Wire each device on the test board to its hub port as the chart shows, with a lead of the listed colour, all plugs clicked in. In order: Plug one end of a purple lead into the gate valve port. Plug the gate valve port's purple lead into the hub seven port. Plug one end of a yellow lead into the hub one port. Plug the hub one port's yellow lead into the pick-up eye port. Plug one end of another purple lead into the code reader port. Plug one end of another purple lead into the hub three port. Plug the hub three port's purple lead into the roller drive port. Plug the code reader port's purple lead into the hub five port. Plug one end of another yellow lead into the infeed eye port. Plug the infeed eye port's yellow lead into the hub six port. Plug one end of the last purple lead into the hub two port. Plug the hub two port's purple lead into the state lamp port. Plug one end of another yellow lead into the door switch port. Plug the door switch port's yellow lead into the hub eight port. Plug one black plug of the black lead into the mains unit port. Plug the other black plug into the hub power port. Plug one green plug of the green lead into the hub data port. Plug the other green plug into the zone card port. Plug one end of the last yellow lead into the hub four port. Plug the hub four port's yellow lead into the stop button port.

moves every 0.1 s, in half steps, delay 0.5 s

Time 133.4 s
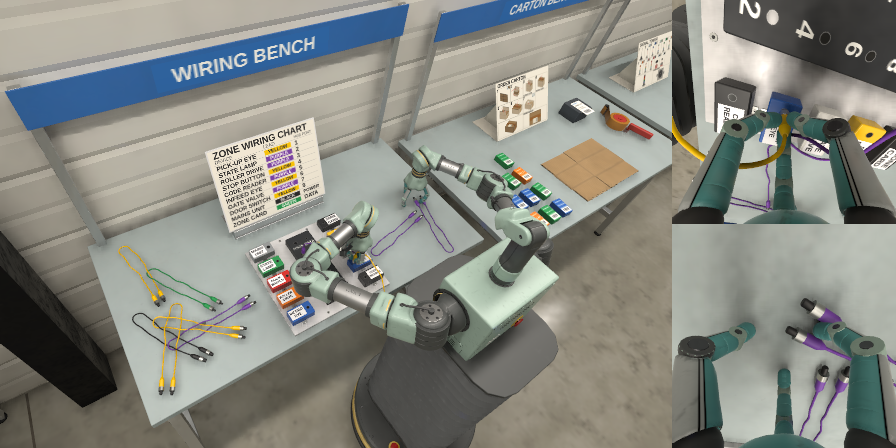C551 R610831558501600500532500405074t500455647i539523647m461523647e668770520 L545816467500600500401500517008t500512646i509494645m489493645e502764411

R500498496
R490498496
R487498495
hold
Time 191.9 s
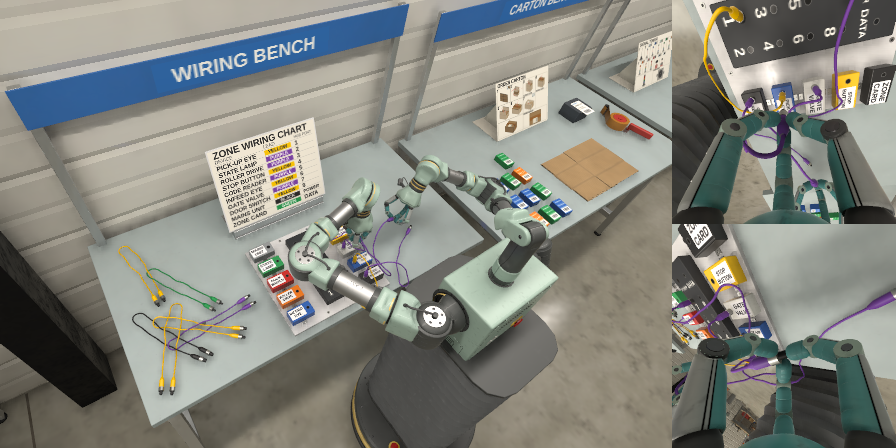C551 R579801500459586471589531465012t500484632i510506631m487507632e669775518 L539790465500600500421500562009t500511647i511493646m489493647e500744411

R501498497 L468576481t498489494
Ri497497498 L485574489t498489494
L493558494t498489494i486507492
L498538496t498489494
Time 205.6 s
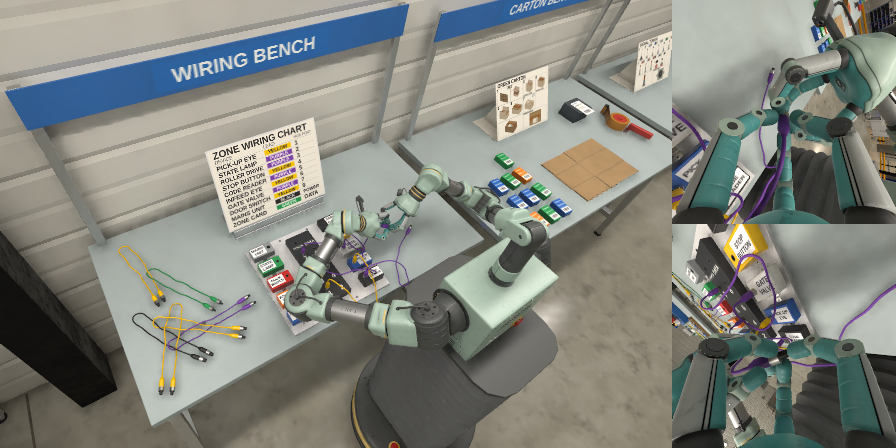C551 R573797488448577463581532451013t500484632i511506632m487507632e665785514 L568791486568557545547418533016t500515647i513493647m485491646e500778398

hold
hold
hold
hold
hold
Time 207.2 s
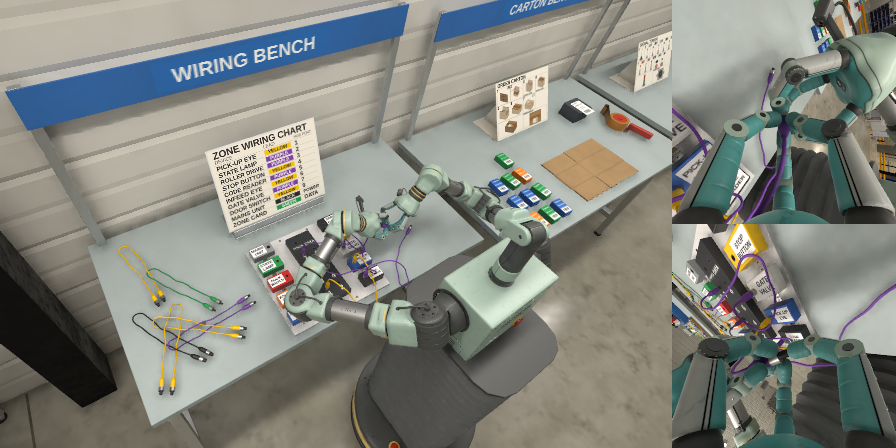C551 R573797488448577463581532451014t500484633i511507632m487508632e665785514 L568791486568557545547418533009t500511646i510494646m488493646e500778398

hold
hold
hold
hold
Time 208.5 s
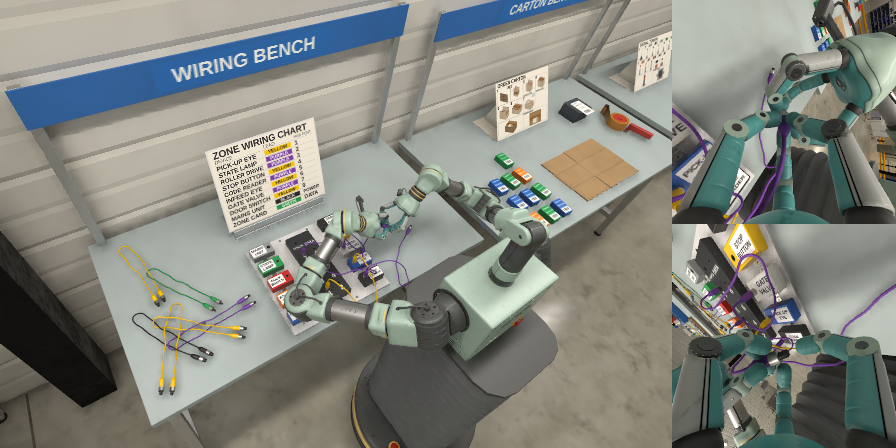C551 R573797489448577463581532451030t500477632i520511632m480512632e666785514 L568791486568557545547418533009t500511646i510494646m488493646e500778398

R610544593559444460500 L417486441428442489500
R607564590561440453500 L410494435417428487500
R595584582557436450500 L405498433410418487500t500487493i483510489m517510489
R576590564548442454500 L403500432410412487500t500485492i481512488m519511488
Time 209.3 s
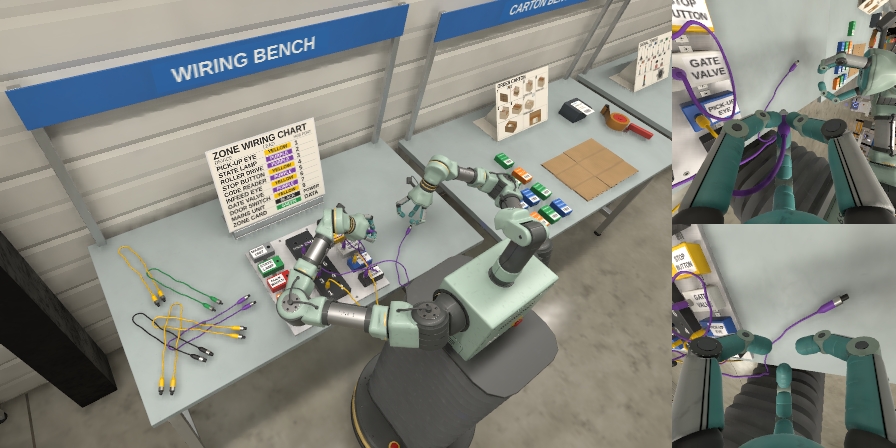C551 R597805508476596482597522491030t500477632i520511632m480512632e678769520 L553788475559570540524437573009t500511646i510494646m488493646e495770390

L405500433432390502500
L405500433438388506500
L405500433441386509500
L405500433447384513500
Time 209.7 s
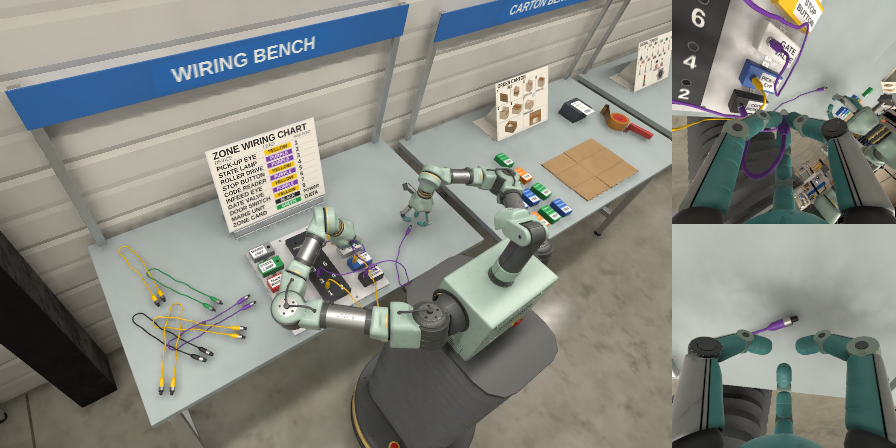C551 R606818516499600499598501519030t500477632i520511632m480512632e677762521 L536789464544585530472481594008t500511646i510495646m488493646e491760381

L405500433452380515500
L408502434458382519500
L410504434464384523500
L419514440471398523500
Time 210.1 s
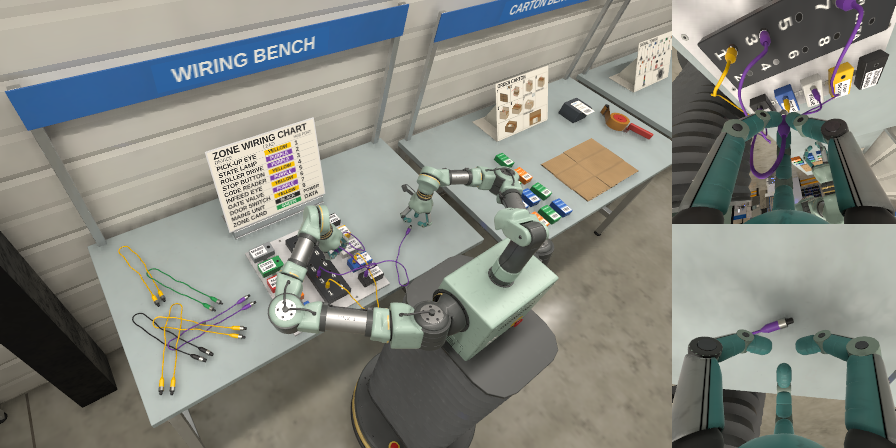C551 R606819517500600500598500519030t500477632i520511632m480512632e677762521 L521790453528594519424509564008t500511646i510495646m488493646e490753375

L432532450480420519500
L448552463486448514500
L465570473492472508500t500489494i485508491m514509491
L478576483
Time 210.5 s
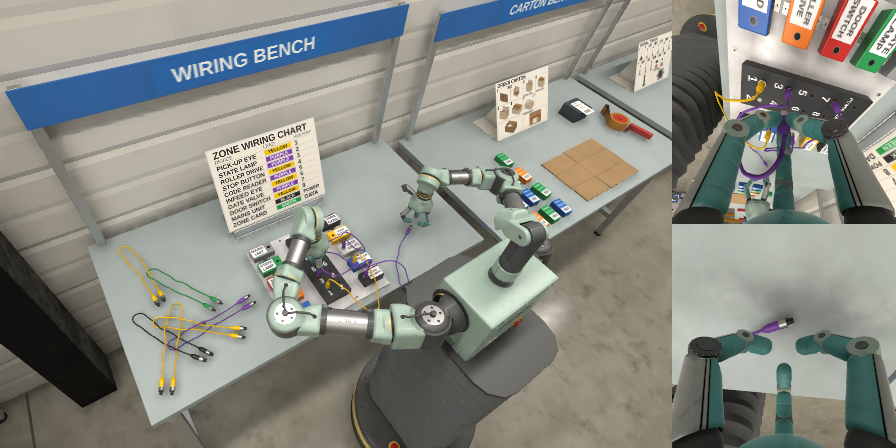C551 R606819517500600500598500519030t500477632i520511632m480512632e677762521 L507791444513599509401512512008t500511646i510495646m488493646e490750371

L489570489i484509490m514508492
L496554495t500488494
L501534497
L502518499
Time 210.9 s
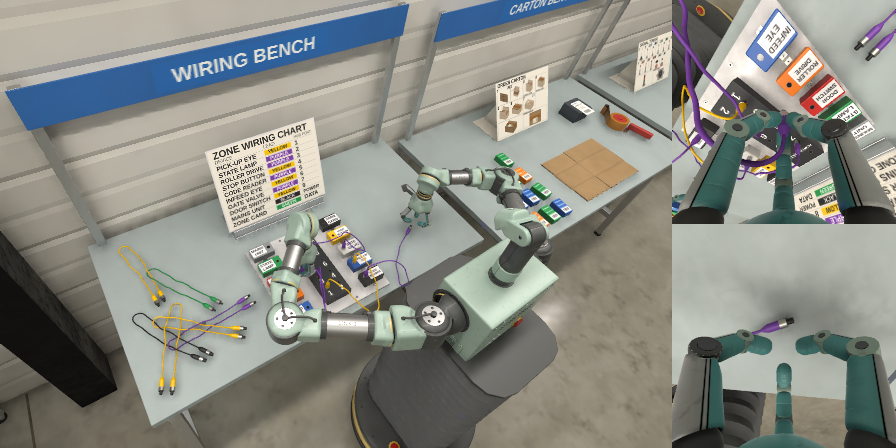C551 R606819517500600500598500519030t500477632i520511632m480512632e677762521 L496796437501600501405501470008t500511646i510495646m488493646e490749367

hold
hold
hold
hold
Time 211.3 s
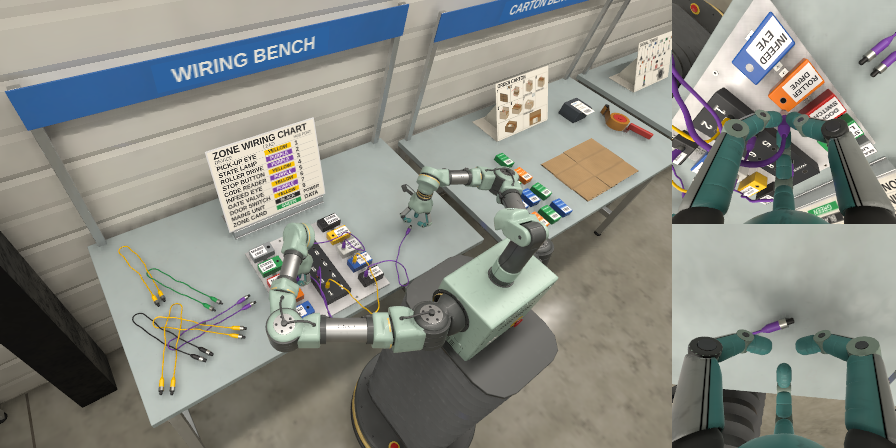C551 R606819517500600499598500519030t500477632i520511632m480512632e677762521 L494807435500600500406500467008t500511646i510495647m488493646e490754365

hold
hold
hold
hold
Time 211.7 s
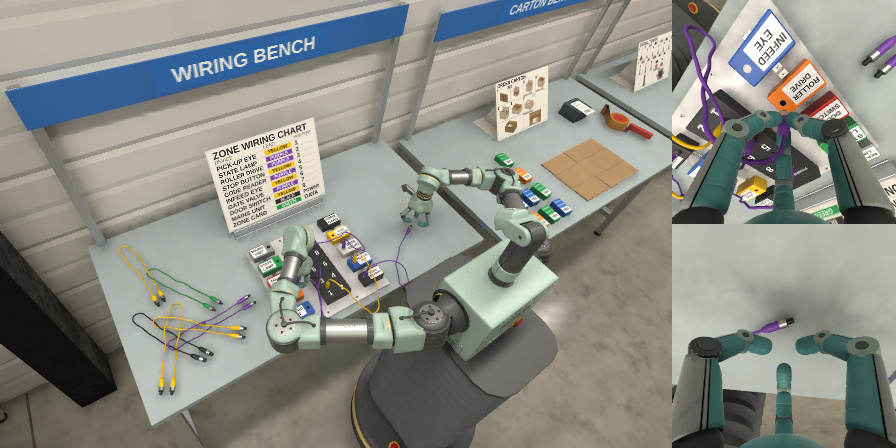C551 R606819517500600499598500519030t500477632i520511632m480512632e677762521 L494809435500600500406500467008t500511646i510495647m488493646e490755365

hold
hold
hold
R503502501502502499500 L503498497
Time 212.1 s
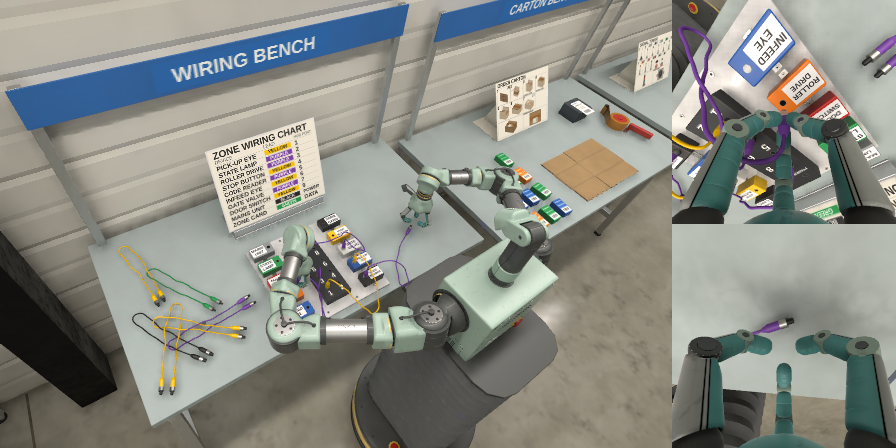C551 R606819517500600499598500519030t500477632i520511632m480512632e677762521 L494809435500600500406500467008t500511646i510495647m488493646e490755365

R502510504502504499500 L503500497
R498526510500512500500 L503506497
R495544515500520500500 L502512495
R495558515500524500500 L502518495
R498562512500524500500 L502522495
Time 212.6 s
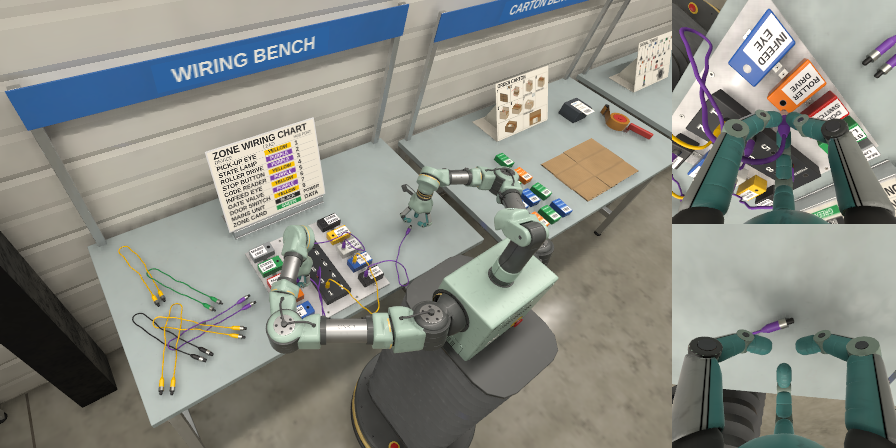C551 R606819517500600499598500519030t500477632i520511632m480512632e677762521 L494809435500600500406500467008t500511646i510495647m488493646e490755365

R500556506500518500500 L503522497
R501546502 L503522497
R502534499 L501522497
R502522499t500505500i497498500m503498500 L501522497
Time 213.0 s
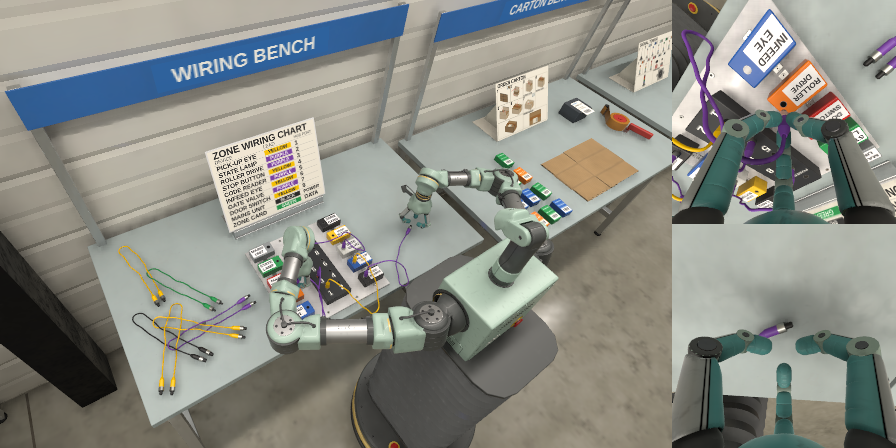C551 R606823518500600500599500513030t500477632i520511632m480512632e676766520 L494810435500600500406500467008t500511646i510495647m488493646e490756364

R502512499i496498500m504498500 L502522499
Rt500505500m504498500 L502522499i483509490m515509491
Rt500504500i496498500m504498500 L502522499t500486492i481510487m517510489
Rt500501499i497498498m503498498 L501524497500500500500t500484491i479512486m519511488
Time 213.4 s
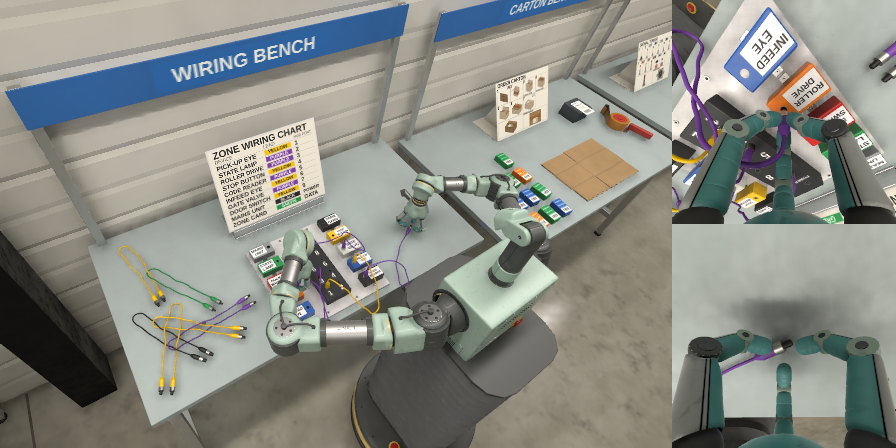C551 R605831519501600499600499504030t500477632i520511632m480512632e675770519 L494813434500600500406500467008t500511646i510495647m488493646e490758364

Rt500501500i498499500m502499500 L501522497i478512485m520512487
Rt500501499i497498498m503498498 Lt500484491
R499490498t500504497i494497496m506496496
R499480498t500506496i492495494m509495494
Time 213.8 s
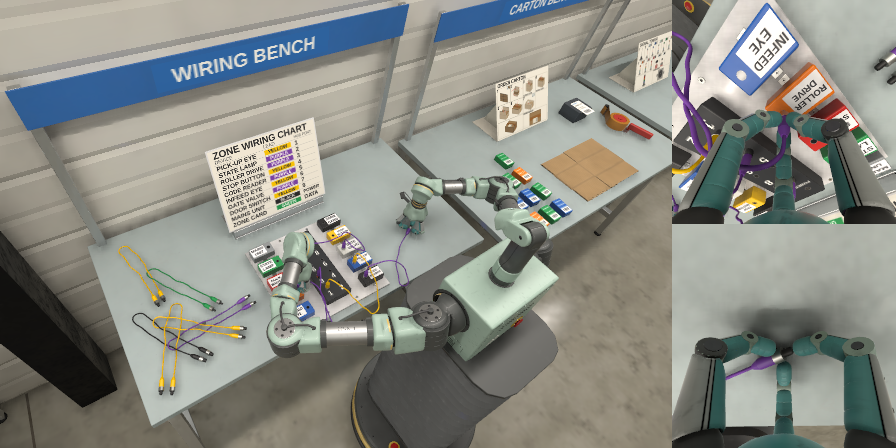C551 R605834520501600500600499503022t500482632i517510632m483510632e675772519 L494816434500600500406500467008t500511646i510495646m488493646e491759364

R499464498i493496496m507495496
R502452499t500506497i495497498m507494495e500482504
R502452499t500507496m507493495
R500460500
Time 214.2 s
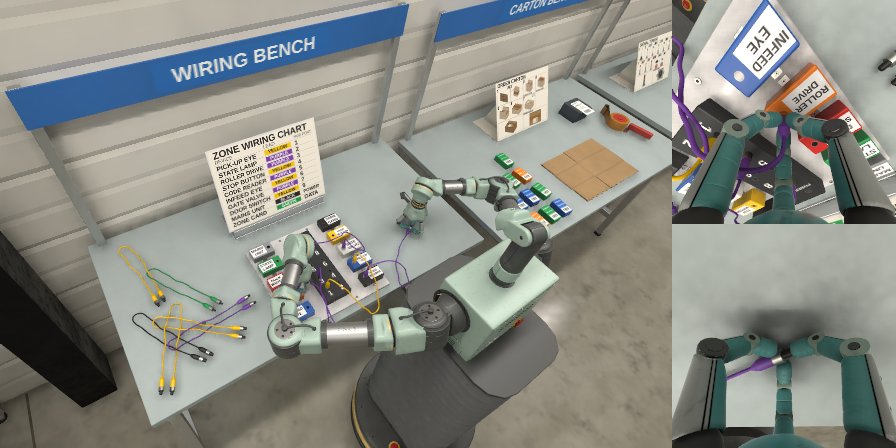C551 R605834520501600500600499503017t500483632i514508632m486508632e675772519 L494818434500600500406500467008t500511646i510495646m488493646e491760364

R499474498m507492494
hold
Rm507491494
Rt500507496
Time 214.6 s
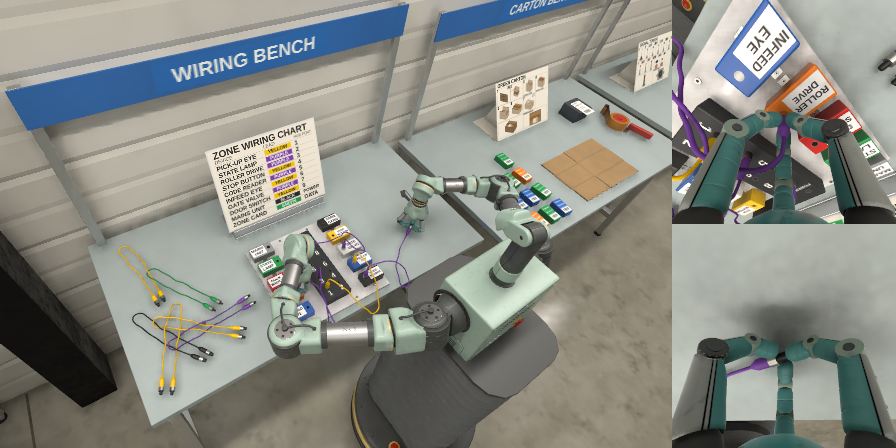C551 R605831519501600500600499503011t500484631i510505629m488509631e675770520 L494818434500600500406500467008t500511646i510495646m488493646e491760364

hold
hold
Ri497499499m507490493
hold
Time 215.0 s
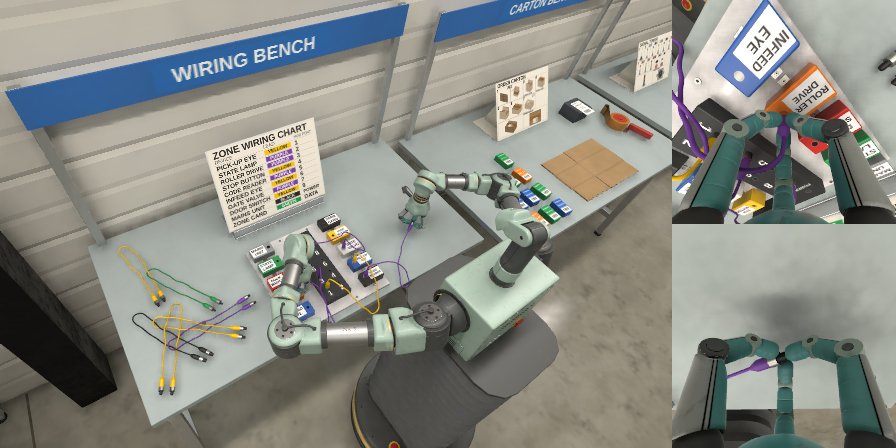C551 R605826519500600500600500503011t500485631i510505629m488509631e675768520 L494818434500600501406500467008t500511646i510495646m488493646e491760364

R498498501
Rt500506496i499500500m505490494
hold
hold
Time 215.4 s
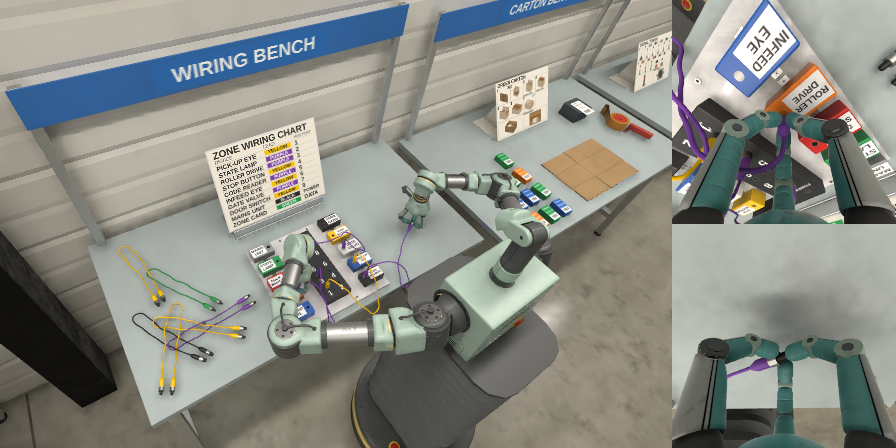C551 R605826519501600500600499503011t500485631i509505629m488509631e675768520 L494818434500600500406500467008t500511646i510495646m488493646e491760364

R499498498t500507496
hold
hold
hold
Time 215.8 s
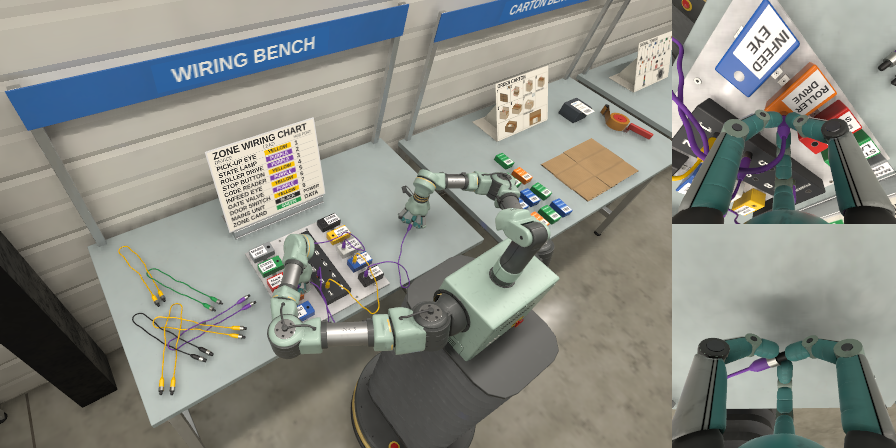C551 R605826520501600500600499503011t500485631i509505630m488508631e675768520 L494818434500600500406500467008t500511646i510495646m488493646e491760364

hold
Rt500507495i500499500m506490493
L501508497
L501504497
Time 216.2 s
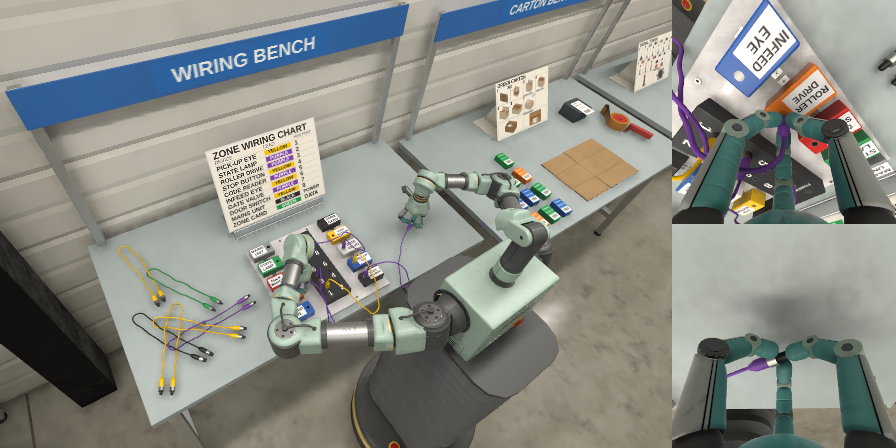C551 R605826520501600500600499503011t500485631i509505630m487508631e675768520 L494818434500600500406500467008t500511646i510495646m488493646e491760364

L501498497
L501494497
L501492497
L501492497
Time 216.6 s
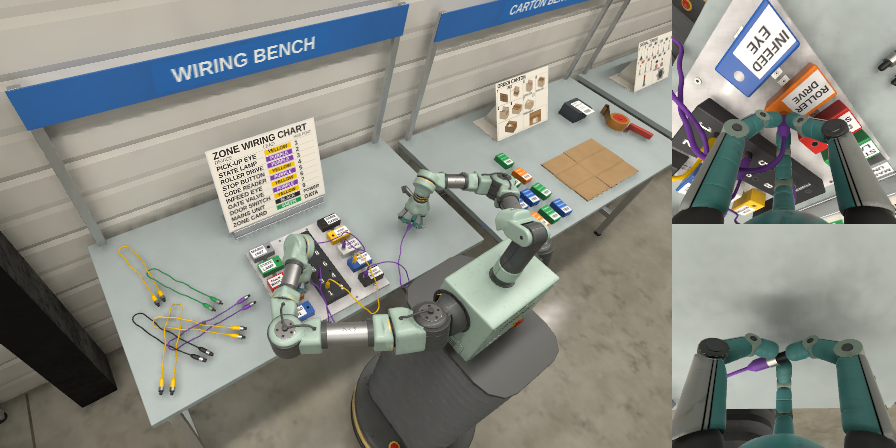C551 R605826520501600500600499503011t500485631i509505630m487507631e675768520 L494818434500600500406500467008t500511646i510495646m488493646e491760364

Lt500487493i481510488m517511489
Lt500485492i479511486m519512487
Li478512485m520513486
hold
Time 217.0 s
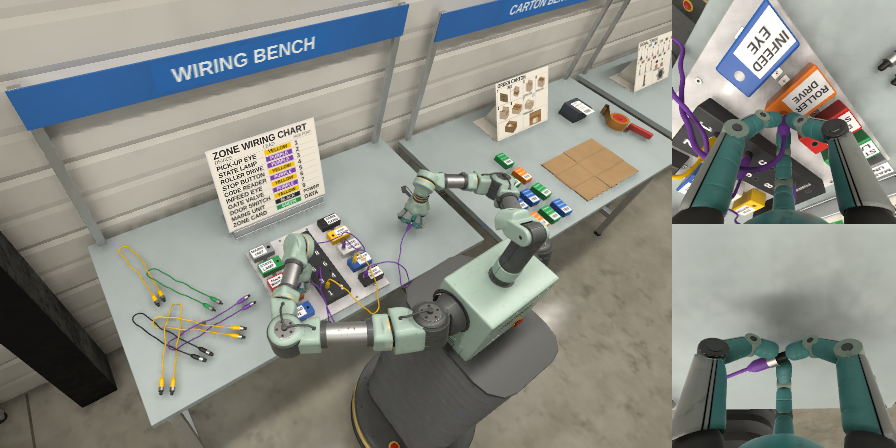C551 R605826520501600499600499503011t500485631i510505631m487507631e675768520 L494817434500600500406500467008t500511646i510494646m488493646e491760364

Ri501500500m507490493
hold
R501496497501502502500 Lt500490495i485508491m514508492
R500488496498504505500t500505497i498500499m505493496 Lt500497499i496502498m503502498
R495470489494510511500t500504498i498500498m504495497 Lt500501500i501500500m499500500
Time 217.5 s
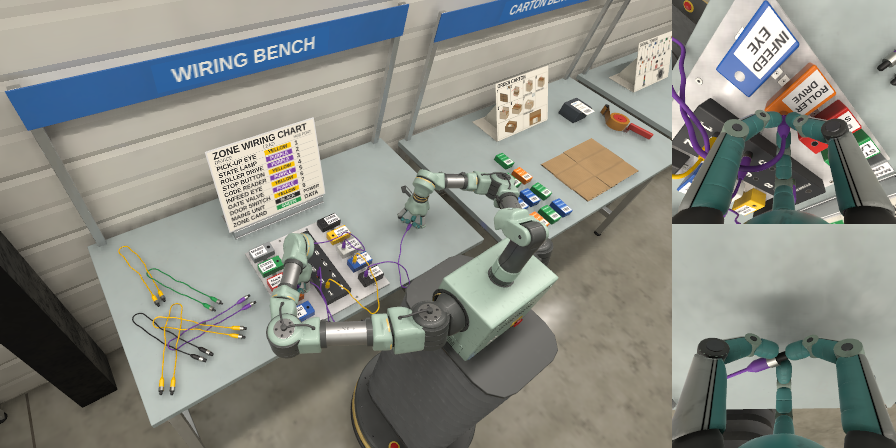C551 R605826520501600500600499503011t500485631i510505631m487507631e675768520 L494817434500600500406500467008t500511646i510494646m488493646e491760364

R488436477483518522500 Lt500502500i502499500m498499500
R478406462471530534500t500505497m504493496 Lt500503499i503499499m498499499
R464386444459538543500t500506496i498499499m506492495 Lt500506499i505497499m496498499
R452386427451544549500t500507496i497498498m507491494 L504496498t500507500i506496500m495497500
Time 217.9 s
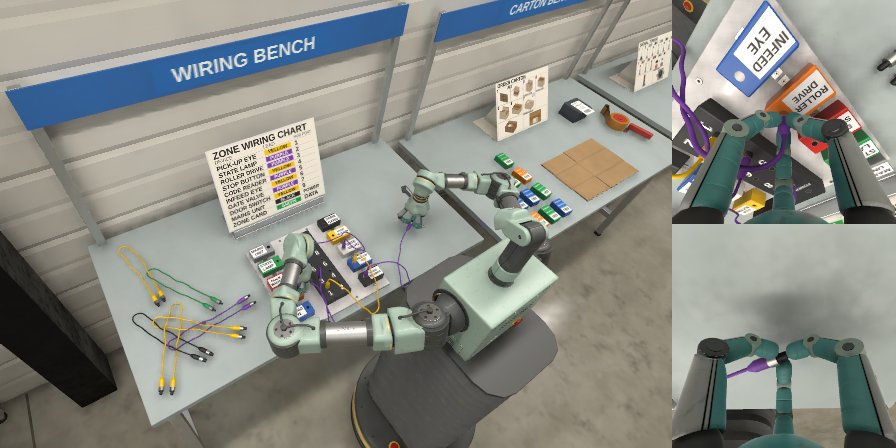C551 R605825519500600500600500503012t500485631i511505631m487508631e675768520 L494817434500600500406500467009t500511646i510494647m488492646e491760363

R438400407446544548500t500508495i495497497m508491493 Lm496498501
R428422395444542547500t500509494i494496496m509490492 L502490499t500503501m499500501
R430444399447536539500t500510494i494496495m510489491 L502480499
R443462415457528531500i495496496 L502464499
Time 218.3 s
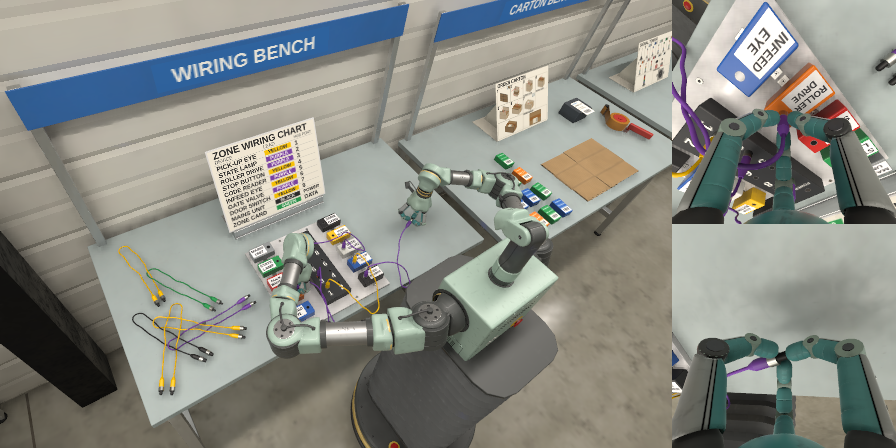C551 R601814515485598489598514489012t500484631i510506629m487508631e680768520 L494817434500600500406500467016t500515646i514492646m485491646e491759363

R464476444472518520500 L502448499
R481486469e488538486 L502432499
R495492487493504505500 L504418498
R500496496 L507408501502504499500
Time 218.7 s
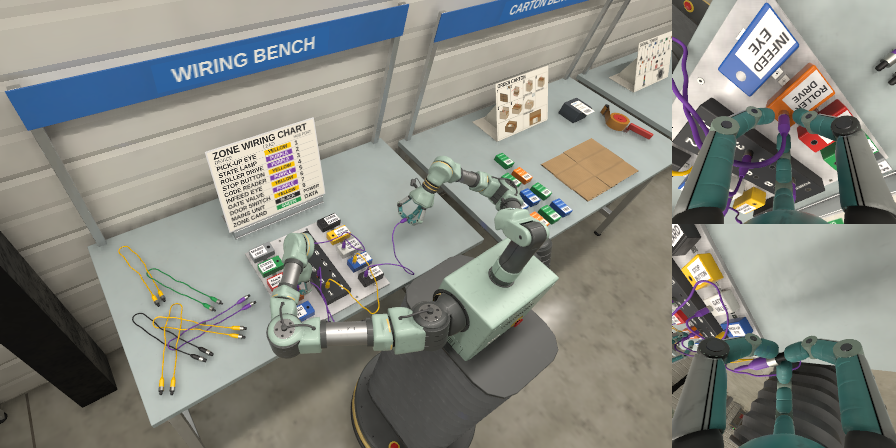C551 R590801500458585469587530462010t500485631i508505629m487508631e680778517 L494816434500600500406500467026t500521647i518489647m482489647e491759364

L522408510505518496500
L540416523509538490500t500504500i503498500m496498500
L568432539515568485500
L589448554524592479500
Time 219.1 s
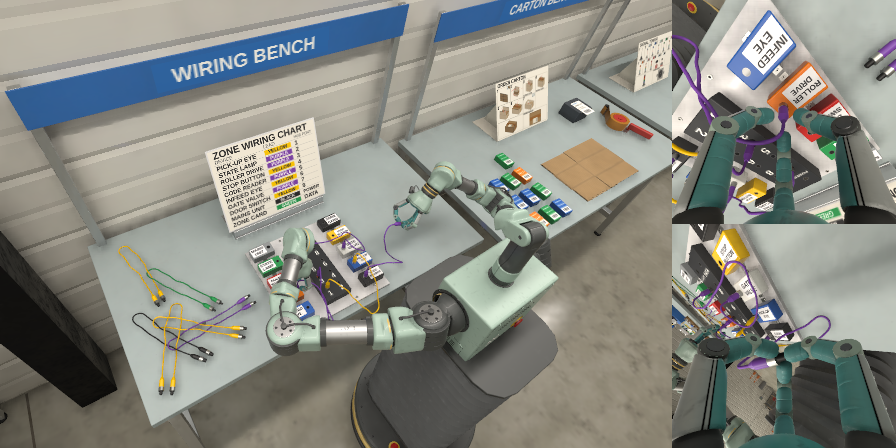C551 R585798493448577463582532452010t500485631i508504629m487508631e678784515 L494809434500600500406500467026t500521647i518489647m482490647e490756364

Rt500510493i496497497m510488491 L607458566532608478500
L615464569539616479500
L619466572544618482500
L619468572550616486500
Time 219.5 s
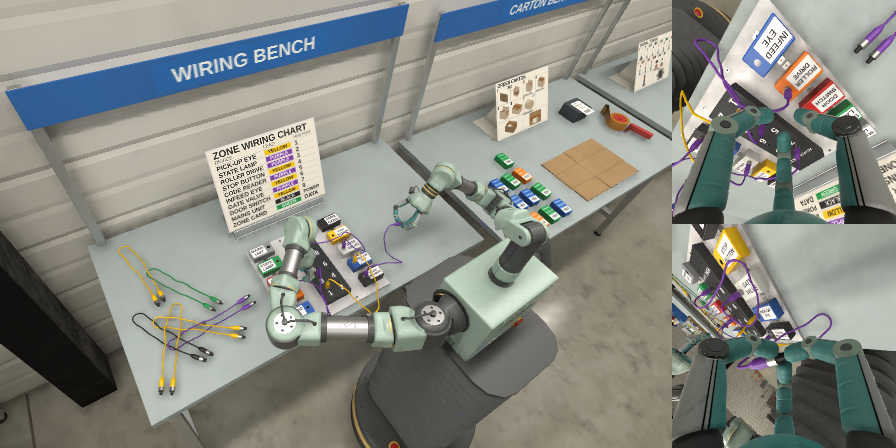C551 R585797492448577463581531451010t500485631i508504629m487508631e678785514 L498795437504600504402505482031t500524647i520488647m480488647e490749366

L619468572556614488500
L619468572562612492500
L619468572567610494500
Ri497496497 L620468571571608499500
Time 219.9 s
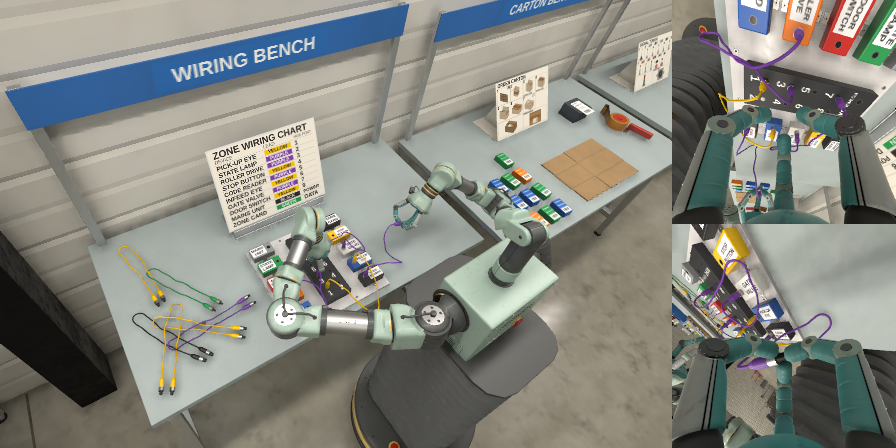C551 R585798492448577463581531451010t500485631i508504629m487508631e678785514 L515789448520597514410513541034t500525647i521487647m478488647e490750373

L620468571576604501500
R501498497 L620468571580600504500
L619468572585596506500
Ri497497498 L618472570591590510500
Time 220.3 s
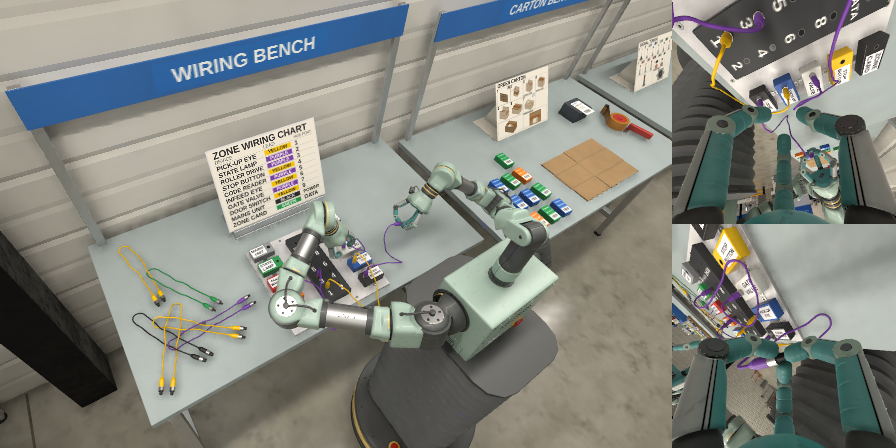C551 R585798492448577463581531451010t500485631i508504629m487508631e678785514 L531785458535591524444500583034t500525647i521487647m478488647e491753379

L615480569593586511500
L609490563592578514500
L592504555581564512500
L569514541565548510500
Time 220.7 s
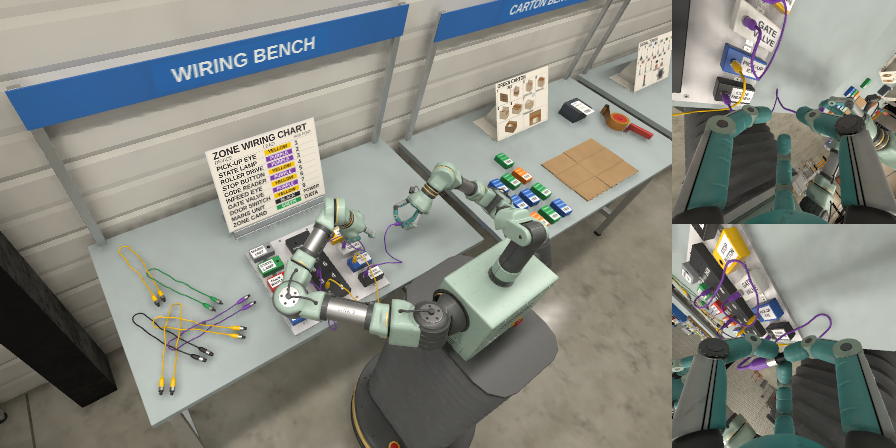C551 R585798492448577463581531451010t500485631i509504629m488508631e678785514 L549780470551579534495464593034t500525647i521487647m478488647e493758389

L543514525544530506500
hold
hold
Rt500509493i498497498m509487490
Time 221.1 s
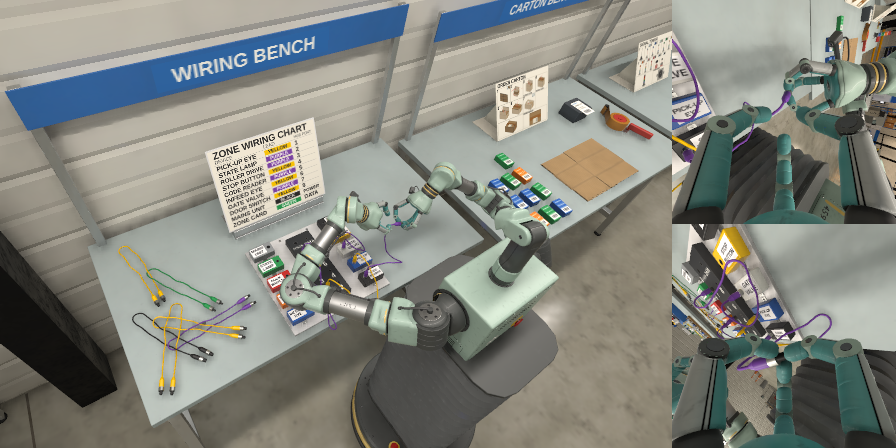C551 R585798492448577463581532451010t500485631i509504629m488508631e678785514 L569777482565563543538425554034t500525647i521487647m478488647e498768401

hold
hold
hold
hold
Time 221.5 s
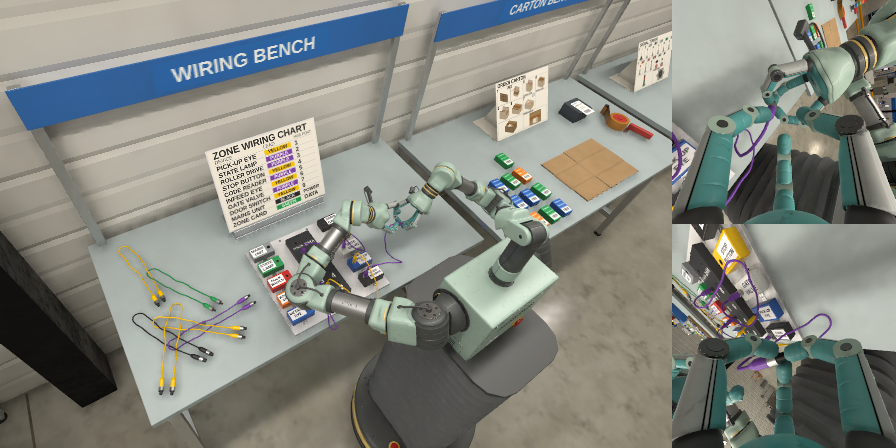C551 R585798492448577463581532451010t500485631i509504629m488508631e678785514 L574779486569557545546418533034t500525647i521487647m478488647e500773404

L500500496
hold
R503496497
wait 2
R501498497
hold
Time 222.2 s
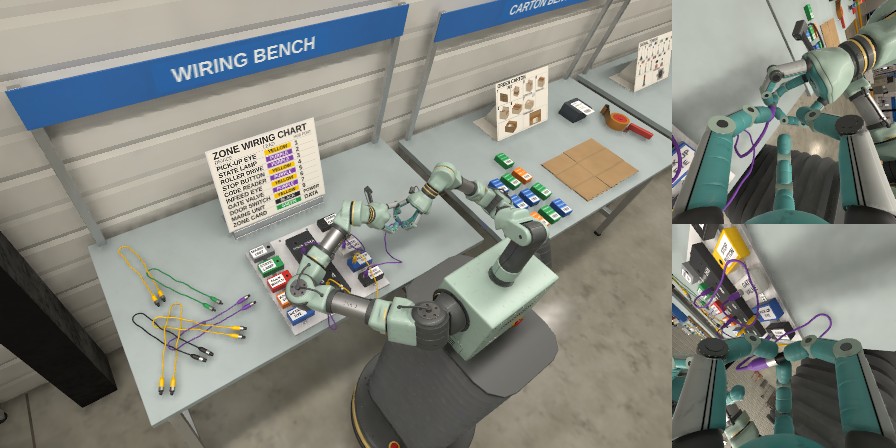C551 R585798492448577463581532451010t500484631i509504629m487507631e678785514 L574779486569556545546417533034t500525647i521487647m478488647e500773403

hold
L502500499
L504504500502500499500
L512516502506498498500
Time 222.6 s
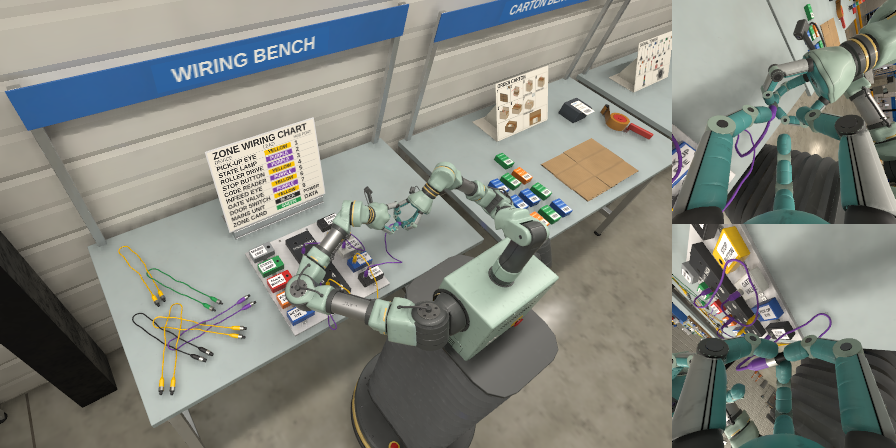C551 R585798492448577463581532451010t500484631i509504629m487507631e678785514 L574779486569556545546417533034t500525647i521487647m478488647e500773403

L522530506508496494500
L527542508510496492500
L530548509510496492500
L525546509
L520540507505498496500
L513530505
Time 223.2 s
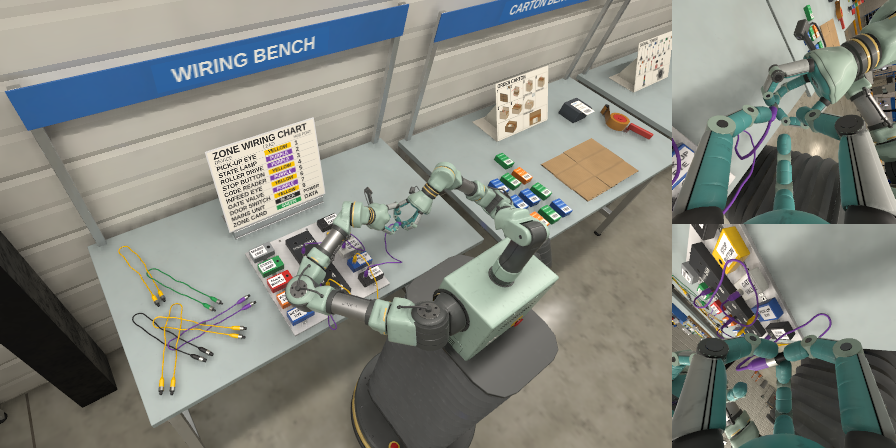C551 R585798492448577463581532451010t500484631i509504629m487507631e678785514 L575781486569555546545417532034t500525647i521487647m478488647e501774403

L510522502
L504512500
L504506498
hold
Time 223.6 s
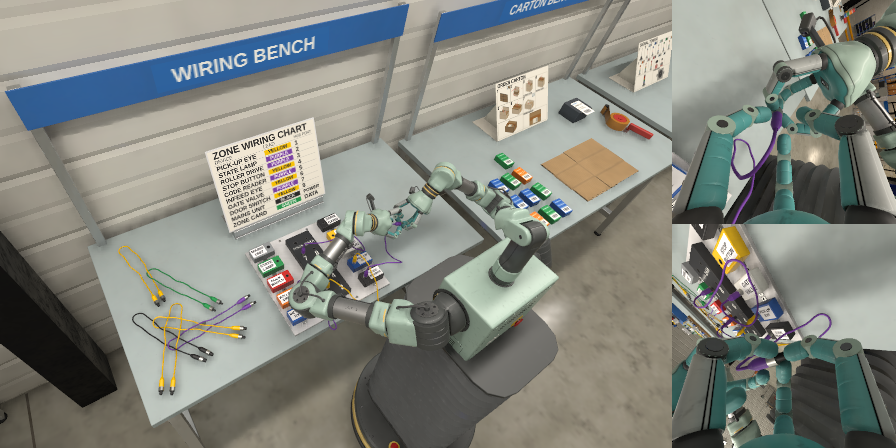C551 R585798492448577463581531451010t500484631i509504629m487507631e678785514 L579788488571551550541414529034t500525647i521487647m478488647e503781402

Lt500498500i498501500m502501500
Rt500510493i499497499 Lt500495500i495503500m505503500
Lt500495500
Lt500495500i495503500m505503500
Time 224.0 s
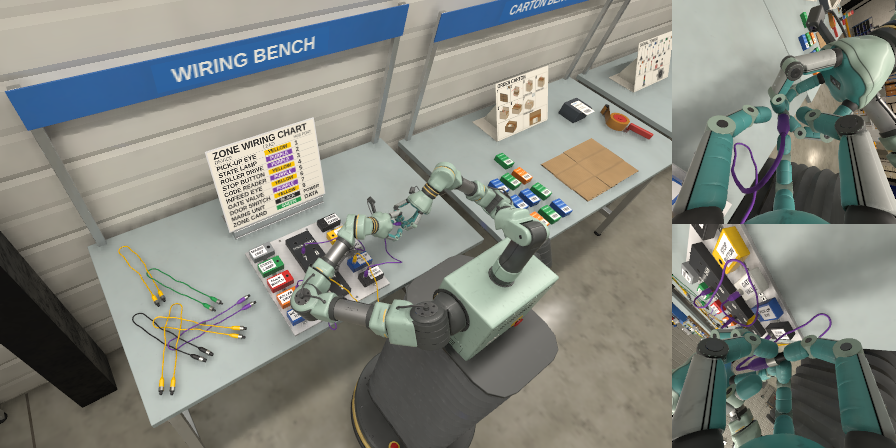C551 R585798492448577463581532451010t500484631i509504629m487507631e678785514 L580791489571550550540413529034t500525647i521487647m478488647e505785402

Lt500495500i495503500m505503500
Lt500495500i495503500m505503500
Lt500495500i495503500m505503500
Lt500495500i495503500m505503500
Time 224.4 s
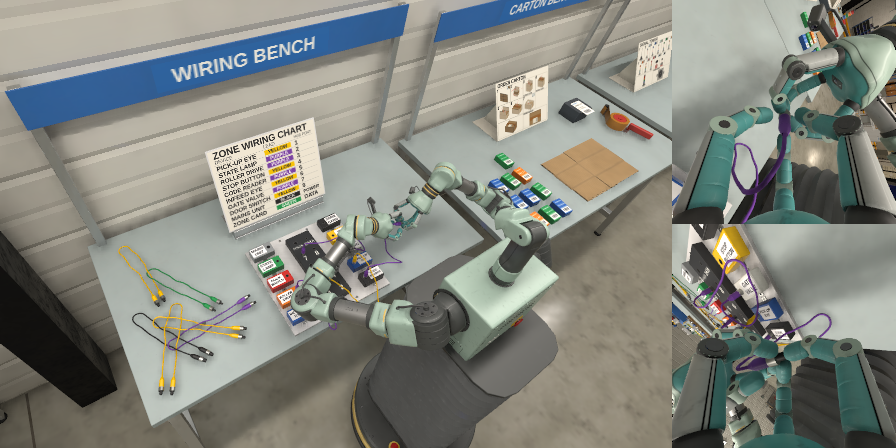C551 R585798492448577463581532451010t500484631i509503629m487507631e678785514 L580792489571550550540413529028t500522647i519489647m481489647e505785402

Lt500500499i495503500m505503500
Lt500498499i497502499m502501499
Lt500491495i489507493m510506493
Lt500484492i482511487m518510488
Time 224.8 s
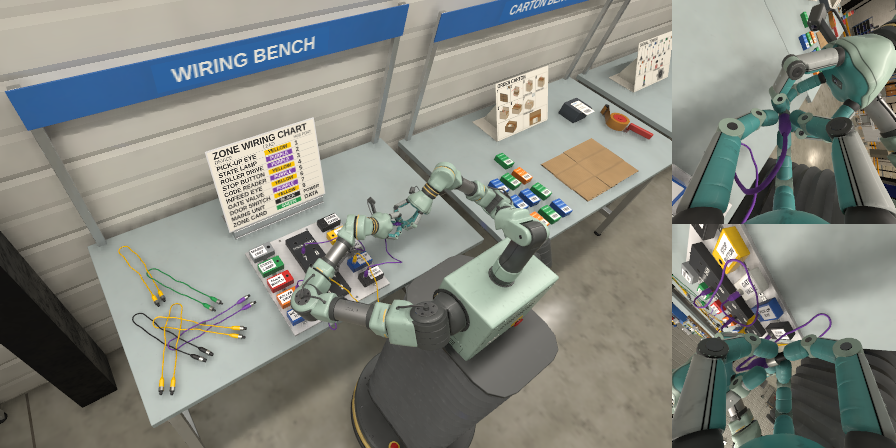C551 R585798492448577463581532451011t500484631i509503629m487507631e678785514 L580792489571550550540413529015t500516647i513492647m486492647e505785402

Lt500481490i478513484m522512485
hold
hold
Lt500483491m520512486
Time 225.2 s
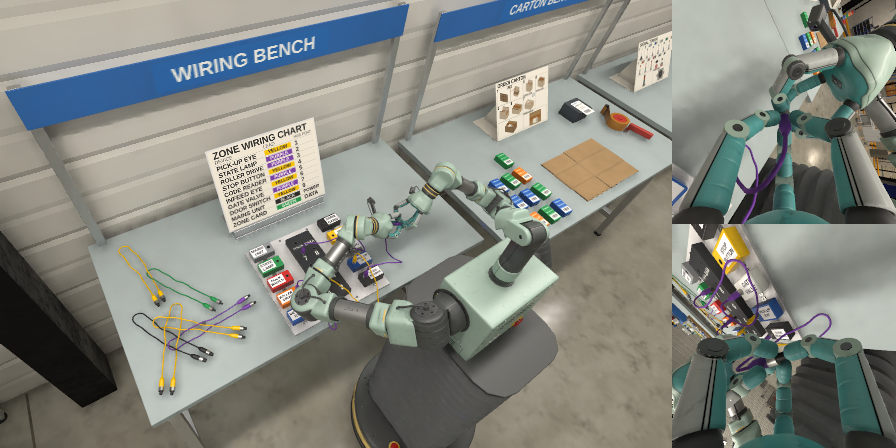C551 R585798492448577463581532451011t500484631i509503629m487507631e678785514 L580792489571550550540413529010t500515647i511494648m489494647e505785402

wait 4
Rt500507496i499499499m507493494
Rt500502499i499500500m502498499
Rt500499500i501500500m499500500
Rt500497500i502501500m498501500
Rt500496500i504501500m497501500
Rt500495500i507504501m495502500
Ri507505502m494503501
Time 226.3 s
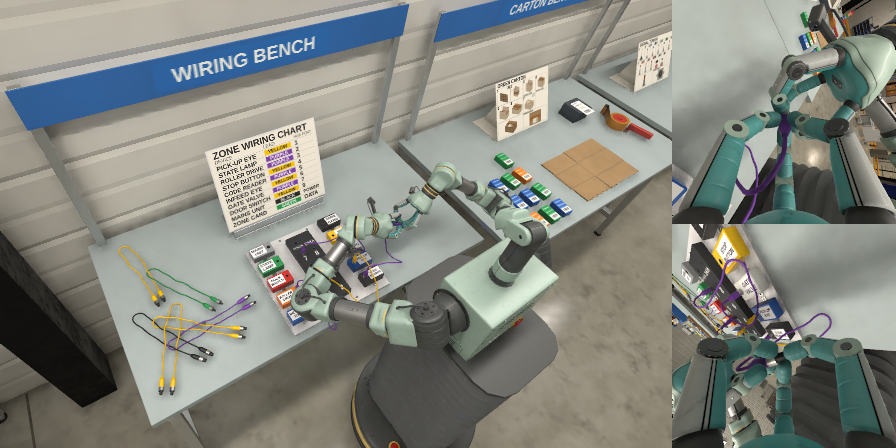C551 R585798492448577463581532451011t500484631i509503629m487507631e678785514 L580792489571550550540413529008t500513646i510494647m490495646e505785402

Rt500498501i506505502m496502501 Lt500486493i483512488m517509489
Rt500499501i504504502 Lt500488494i486511490m515508491
hold
hold
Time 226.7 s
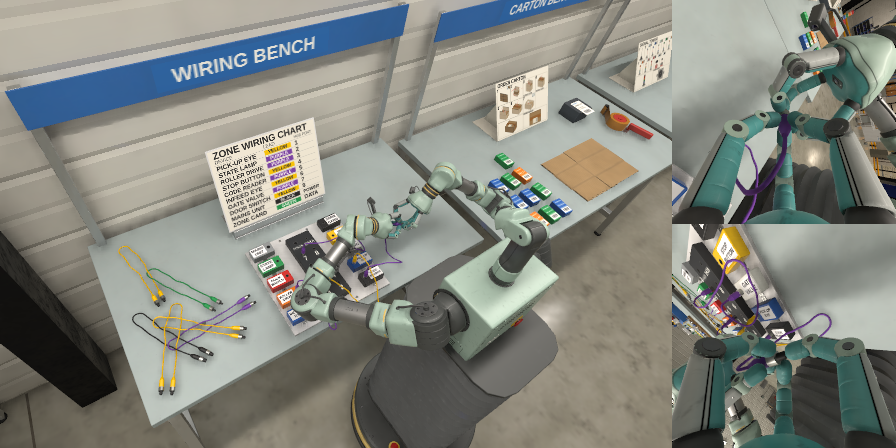C551 R585798492448577463581532451016t500481632i511504629m486509631e678785514 L580792489571550550540413529008t500513646i510494647m490495646e505785402

Lm514509491
hold
hold
R502496499
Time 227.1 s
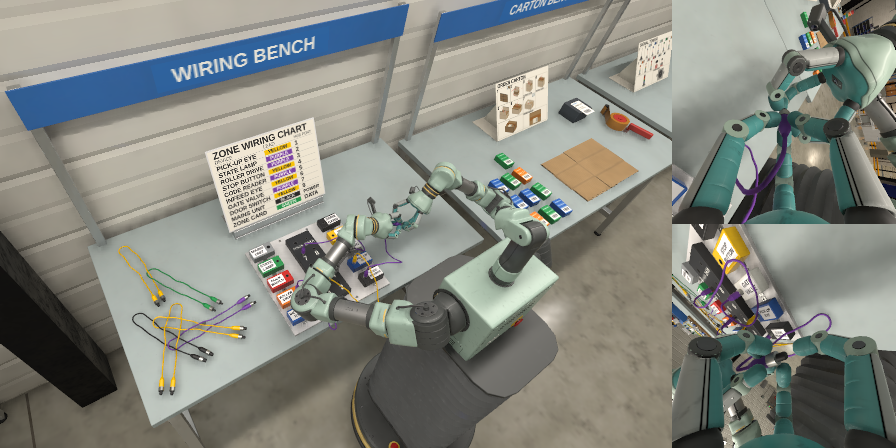C551 R585798492448577463581532451028t500477633i519510632m481511632e678785514 L580792489571550550540413529009t500513646i510494647m490494646e505785402

R508494503i500501500
R517488510502500499500 L498494494
R529476518504500494500 L489490489498498501500
R537460521511500485500 L473484483491494499500
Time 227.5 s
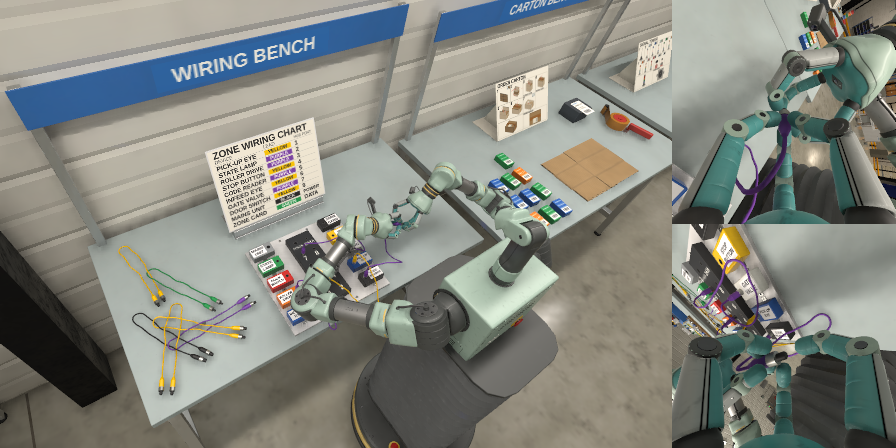C551 R585798492448577463581532451029t500477633i519511632m481511632e678785514 L580792489571550550540413529009t500513646i510494647m490494646e505785402

R534436519523500467500 L448482474475484497500
R528418516535500449500 L423482467455472495500
R527406517545500436500 L401486461431456496500
R530408520549500430500 L387490458416442496500i484511489
